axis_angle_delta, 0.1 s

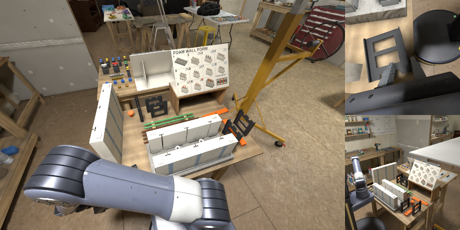R 272 317 64, 12 -56 -82, -98 -20 -1, 40. Base. Head -20 47. Camera 15 128 821, 64 -24 -73, -35 -94 0

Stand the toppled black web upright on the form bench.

position: 0.0 -0.1 -0.3
base: 0.0 0.0 0.0
